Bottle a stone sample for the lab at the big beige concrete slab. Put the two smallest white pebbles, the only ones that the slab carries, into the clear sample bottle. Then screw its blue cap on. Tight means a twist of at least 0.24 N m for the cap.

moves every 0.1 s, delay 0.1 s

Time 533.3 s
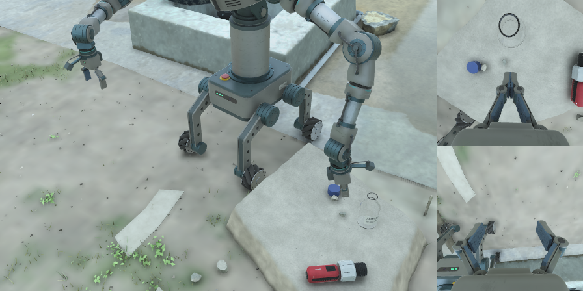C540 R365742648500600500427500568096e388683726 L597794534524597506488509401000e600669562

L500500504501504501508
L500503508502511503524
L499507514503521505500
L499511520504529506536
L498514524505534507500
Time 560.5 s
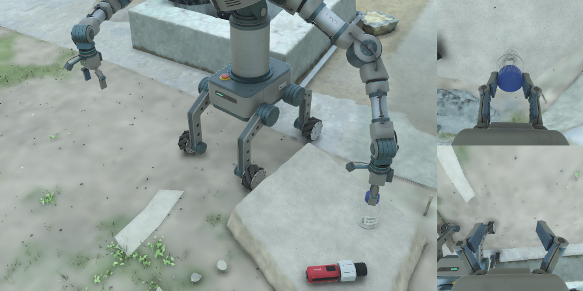C540 R365742648500600500427501568096e388683726 L620798532500600500550500587046e609686587

L499506502500549500500
L500506502500531500500
L500506502500511500500
hold
hold
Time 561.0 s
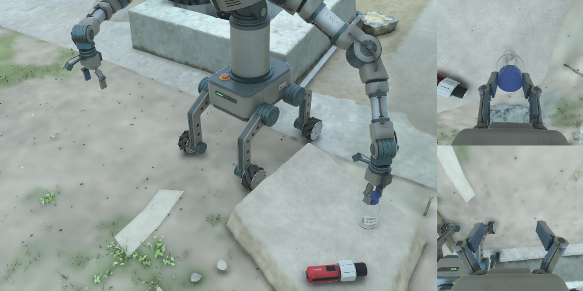C540 R365742648500600500427501568096e388683726 L620798532500600499583500555046e609686587

Re497496498
Re492486499
Re489479498
Re489477498
Re490479497
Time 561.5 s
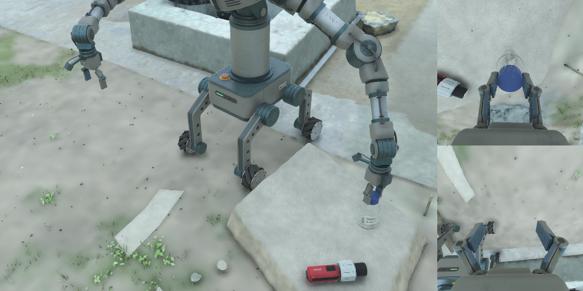C540 R365742648500600500426500568096e385677726 L620798532500600499583500555046e609686587

Re491480496
R500498501e492481496
Re493481495
Re493482494
Re494483493
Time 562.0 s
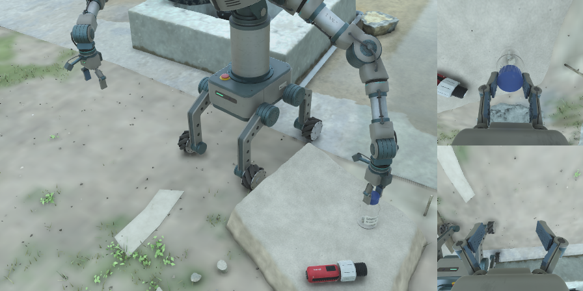C540 R365742648500600500426500568096e379663724 L620798532500600499583500555046e609686587

Re494483492
Re494482492
R501498500500501500500e495483491
Re496484492
R503498499e496484490 L499504502
